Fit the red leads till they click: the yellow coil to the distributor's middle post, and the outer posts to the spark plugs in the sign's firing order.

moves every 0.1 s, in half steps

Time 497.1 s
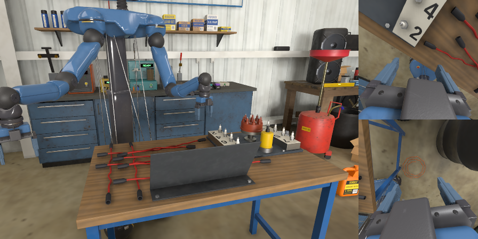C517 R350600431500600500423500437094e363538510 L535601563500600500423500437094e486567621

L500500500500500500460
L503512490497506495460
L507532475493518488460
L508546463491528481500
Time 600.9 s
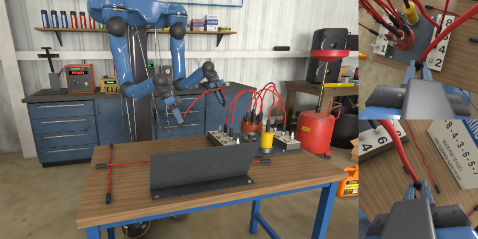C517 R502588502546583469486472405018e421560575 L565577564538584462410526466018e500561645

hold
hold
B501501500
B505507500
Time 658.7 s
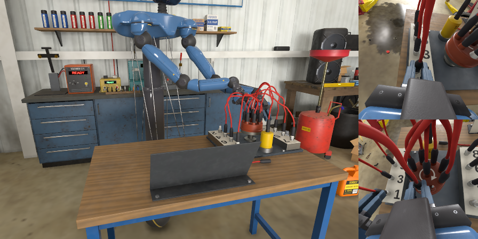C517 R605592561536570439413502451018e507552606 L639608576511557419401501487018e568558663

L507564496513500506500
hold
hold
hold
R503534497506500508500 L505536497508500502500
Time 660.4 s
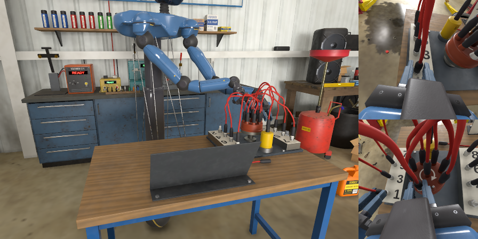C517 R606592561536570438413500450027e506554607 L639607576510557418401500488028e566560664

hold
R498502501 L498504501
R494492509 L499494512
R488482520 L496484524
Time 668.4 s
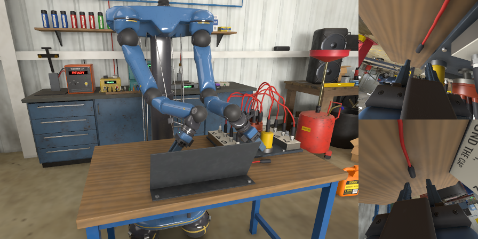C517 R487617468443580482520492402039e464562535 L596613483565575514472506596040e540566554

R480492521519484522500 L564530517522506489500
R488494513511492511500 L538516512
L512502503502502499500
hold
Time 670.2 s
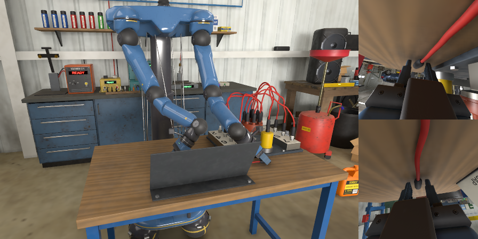C517 R485630470438576483526500403034e467559533 L602630484569570519473500596035e544560546

R500510500 L499510502
hold
L501502498499500502500
R500500500500500500466 L501502498499500502465
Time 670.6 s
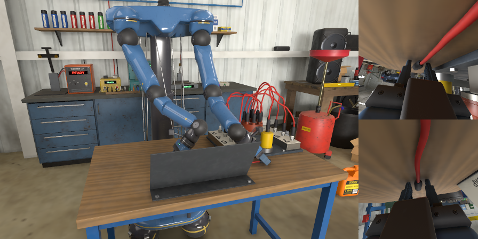C517 R485630470438576483526500403034e468558532 L602630484568571519473500596035e545559545

hold
hold
hold
hold
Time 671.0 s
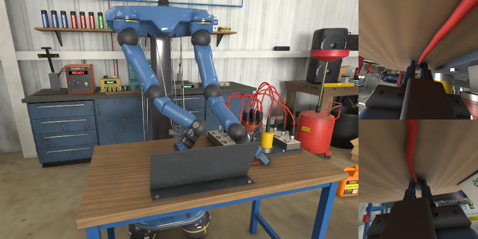C517 R485630470438576483526500403018e468558532 L602630484568571519474500596018e545559545

hold
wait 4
R501502498
hold
hold
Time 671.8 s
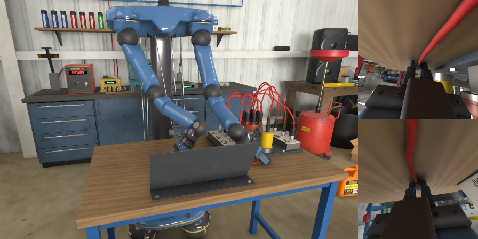C517 R485630470438576483526500403018e468558532 L602630484568571518474500596018e545559545

R502482499 L498480499
R504462499499500498500 L492458500499500502500
R506450500496502491500 L482442497493496504500
R504448499494506484500 L468436497487492509500
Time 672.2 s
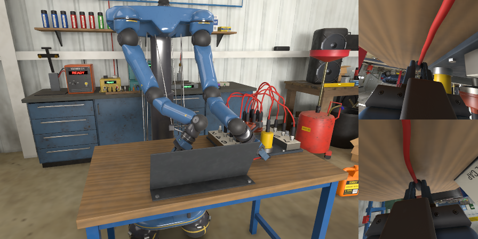C517 R486624469440578483525498403018e465561535 L601623483567572517473502596018e543563549

R501454496491510473500 L448436494479486515500
R498460491488514461500 L432442490471482521500
R493458481487518455500 L421448485466480526500
R490448475488518453500 L415450483465480530500
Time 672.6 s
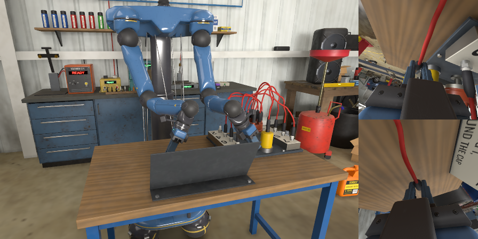C517 R485614467461590481513484402018e456567539 L587610481553584508460517590018e540566555

R487442470488520451500 L413452483464482532500
R486438467488520451500 L411454486464480534500
R482440468490520454500 L409458490465480536500
R479442470492522454500 L408460496467482539500
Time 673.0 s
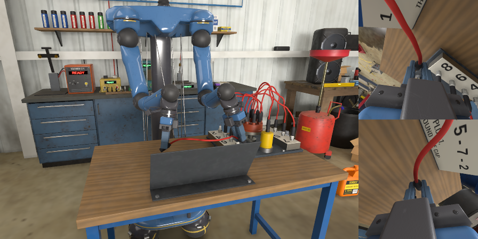C517 R482601460493597476490476403018e447569539 L567600478531595490442527577018e537569559

R477448471494522455500 L408462502467482539500
R476450473494522455500 L407464506467482539500
R473452476492522454500 L406462510468482541500
R473454478492522454500 L405458514470482542500
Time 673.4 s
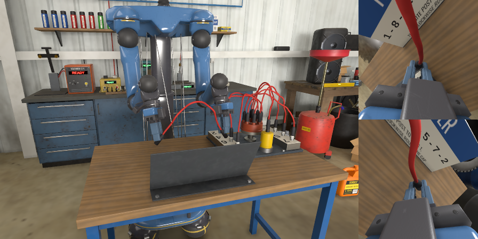C517 R477590454522593470466479408018e439571539 L546591479506595468424525561018e535573568

R471452478492522454500 L407454516470482542500
R471450478492522454500 L407450516470482542500
R471450478492522454500 L410446517471482540500
R471450478491520456500 L415444516473482538500
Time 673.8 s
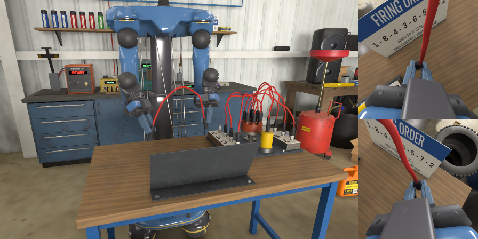C517 R471579449546579459445489417018e432573541 L526580483484583447411512545018e532576580

R472454480492518461500 L425448515477484533500
R478464484492514469500 L441458513481486526500
R488480491496508482500 L467478506488492513500
L491494502
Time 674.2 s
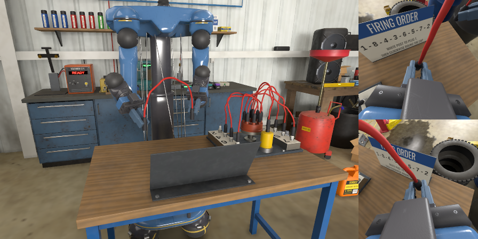C517 R466571446558564450436500424018e428574544 L513571485476571434406500534018e531578588

hold
L502500499
hold
hold
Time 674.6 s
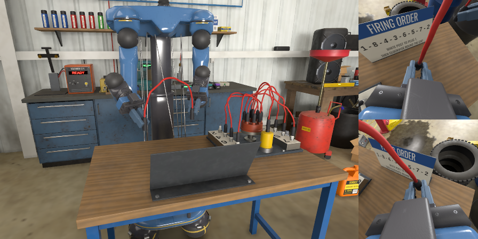C517 R466571446558564451435500424018e428574544 L513571485476571434406500534018e531578588

R499498504
hold
R499500502
hold
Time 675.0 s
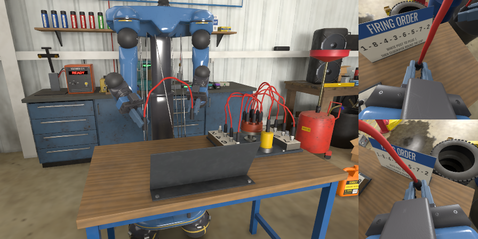C517 R466571446558565451435500424018e428574544 L513571485476571434406500534018e531578588

hold
hold
B499501501
B493504505
B484509512
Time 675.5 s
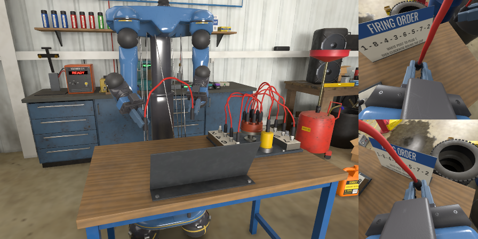C517 R467572446559565451436500423018e429574545 L514572486477571434406500534018e531578589

R503496505498500499500 B475514519
L503494511498500501500 B468519525
B462522529
B456524533
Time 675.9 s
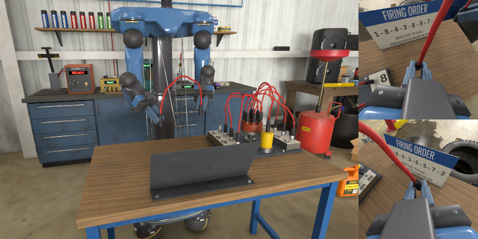C517 R482571461562564455442500419018e437574557 L527571504481571432404500527018e536578608

B453526536
B451527538
B450528539
L499500502 B450527539
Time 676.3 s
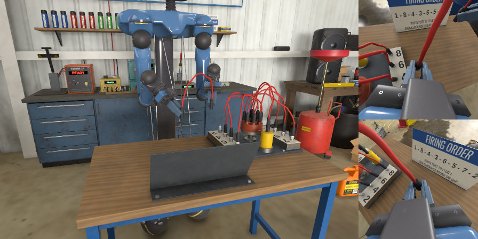C517 R504571487567564462451500413018e449574577 L543571535489571430401500516018e541578640

B452526538
B455525535
B460523531
B466519526
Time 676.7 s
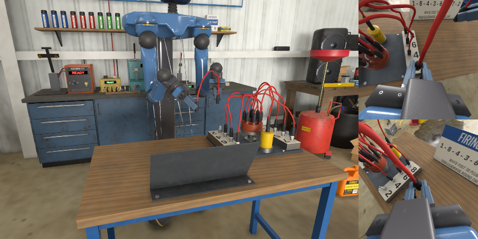C517 R522571515571564470461499408018e457574597 L556571566496570429400500505018e542578669

B473515522
B480512516
B489507509
hold
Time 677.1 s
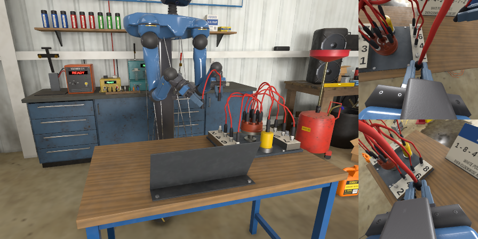C517 R529571528572564473466499406018e460574606 L560571581500570429400500500018e541578683

hold
hold
hold
hold
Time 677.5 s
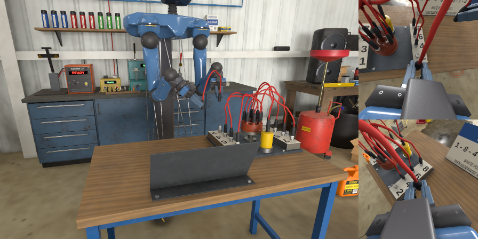C517 R529572526572564474466500406018e460574606 L560572579500571429400500500018e541578682

hold
B500500500
hold
hold
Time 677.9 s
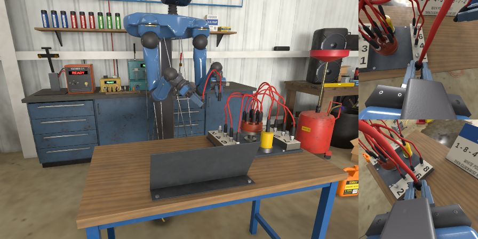C517 R529571527572564473466499406018e460574606 L560571580500571429400500500018e541578683

R518510519500514500500 L522500487502494501500
R537518547500530500500 L547498480502486499500
R551524572500544500500 L565496476502480499500
R559530582501550498500 L574496472502478499500
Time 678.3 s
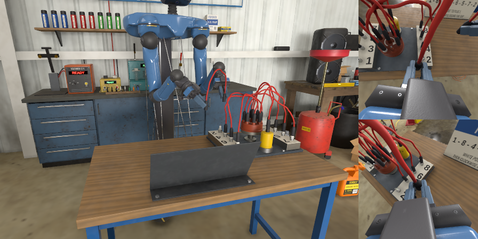C517 R536575535565565460447500415018e459576617 L569571576507572431400501491018e544577677

R563534588501552498500 L581498468502476499500
R563538588501552498500 L580502466502474499500
R560544576501550498500 L574512462500474500500
R557552563500546500500 L567522460496476499500
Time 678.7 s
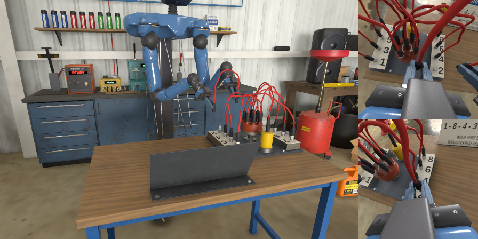C517 R550584554546564438419501441018e459578626 L586572568519573434404501473018e549574668

R548560536502538501500 L554534461496480499500
R537562508502528501500 L539544463496486501500
R525556486502518501500 L525546468496492501500
R515542477 L514540473
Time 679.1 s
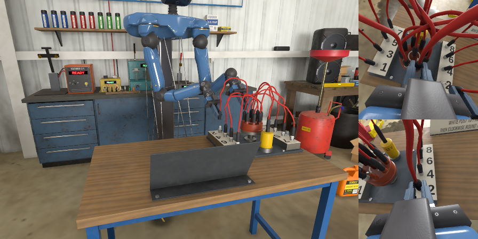C517 R559597557530565430408500461018e467576625 L596581560527571435407500462018e551573665

R506522485 L504522485
R501506496500500500500
hold
hold
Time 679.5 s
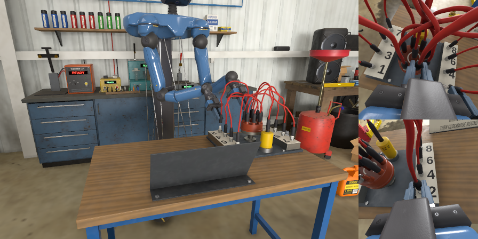C517 R559600555530565430408500462018e469576624 L597584558527571435408500462018e551573664

hold
hold
hold
R501498498
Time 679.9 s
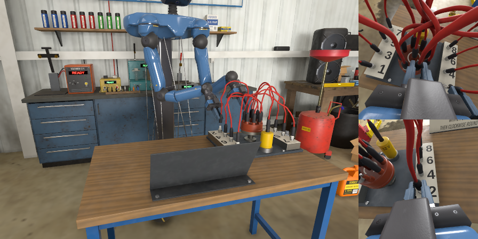C517 R560600555530565430408500462018e469576624 L597584558527571435408500462018e551573664

hold
hold
hold
R499506504 L499504502
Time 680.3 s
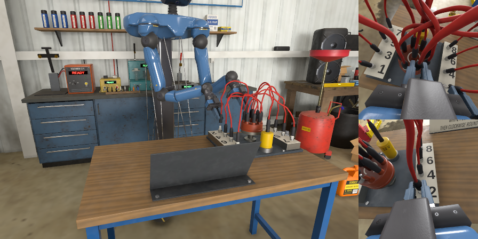C517 R560600555530565430408500462018e469576624 L597584558527571435408500462018e551573664

R498514506498502499500 L499510504501500498500
R499520504 L499516504
R499524502 L499520502
R500526500 L500524500
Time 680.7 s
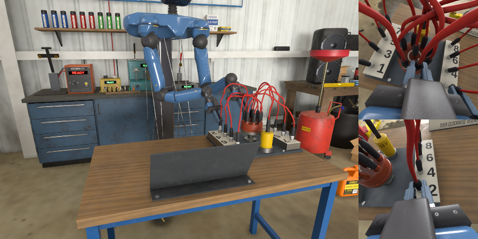C517 R559604556529564429407500462018e468576625 L597588559527571435408501462018e550573666

R500526500502500501500 L502528501502500501500
R500526500 L502528501504500501500
R502528501506500502500 L500530500505500503500
R502538501 L502544499507498504500
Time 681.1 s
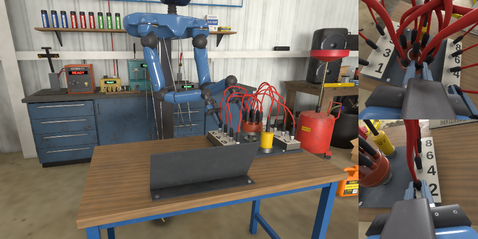C517 R560607555529564429407501463018e468576625 L597591559528571435408501462018e550573666

R502548499511498505500 L502556499511500505500
R502552499 L505562497513500506500
R502552499512500508500 L505560497514500508500
L505558497
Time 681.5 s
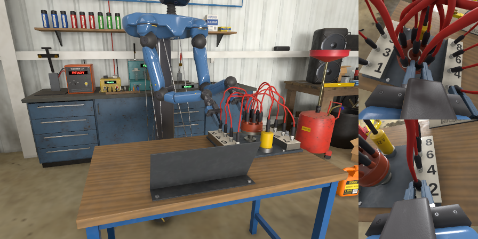C517 R560609555530563429407501463018e469575624 L597592559528570435408501461018e550573666

hold
hold
R502532501509498506500 L502536499509500505500
R501512502505498503500 L500516500505500503500
R499500502503500503500 L500502500503502503500
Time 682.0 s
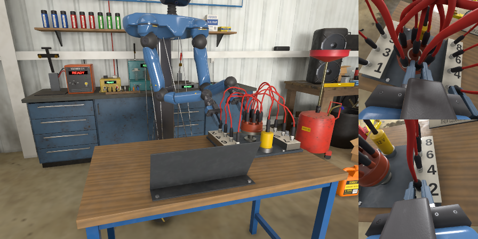C517 R560609555530563429407501462018e468576625 L597592559528570435408501461018e550574667

R499492502501500502500 L500494500502502501500
R501490502 L499492502
L501490502500500500500
hold
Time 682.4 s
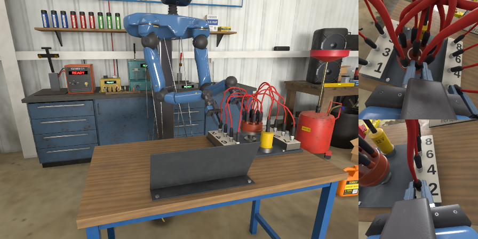C517 R560609555529565429407500463018e468576625 L597592559527571435408500462018e550574667

hold
R501494502498500499510 L499494502498500499510
R501496502498500499509 L499496502498500499509
R501498502
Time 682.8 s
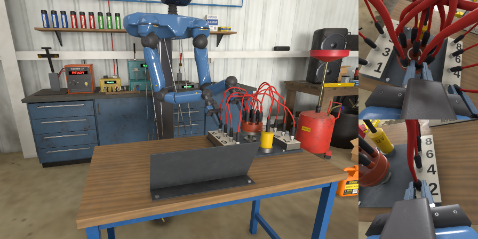C517 R560609555528565430407500463018e468576625 L597592559527571435408500462020e550574667

L501498502
L499506502
R497504503 L499504504
R493494511 L494492513
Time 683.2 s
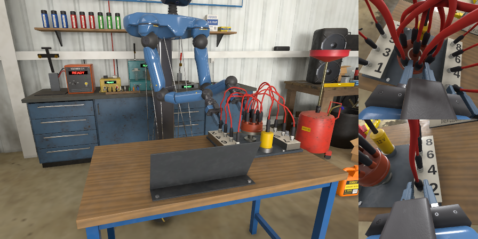C517 R560608556529564429407500463027e468576625 L597592559527571435408500462027e550574667

R487480524 L489478524
R483464539 L482462537
R478452552500500500528 L476448550500500500528
R472452559 L470440564
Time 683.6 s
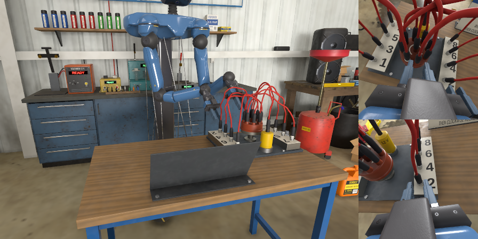C517 R556601563529564429407500462027e464577627 L593584566527571435408500462027e548575671

R468462558 L464440573
R469478552 L460452570
R472492542 L462468562
R484498522 L477484537
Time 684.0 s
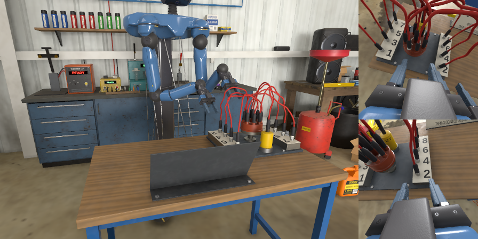C517 R550595575529564429407500462055e457578630 L585573582527571435408500462055e543577680

hold
R500502500500500500500
hold
L500500500
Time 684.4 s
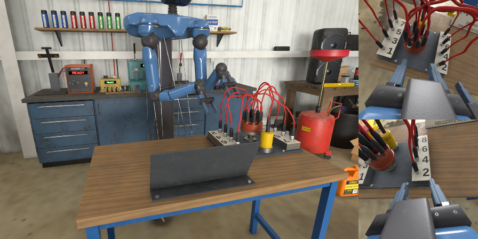C517 R549595576529564429407500462055e456578630 L584573583527571435408500462055e543577681

hold
hold
hold
hold
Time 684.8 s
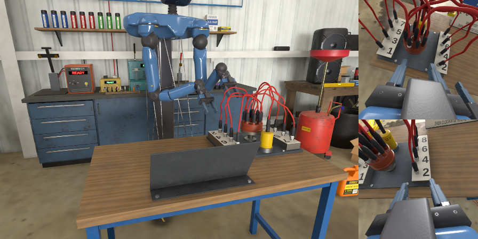C517 R549595576529564429407500462055e456578630 L584573583527571435408500462055e543577681

hold
hold
hold
hold
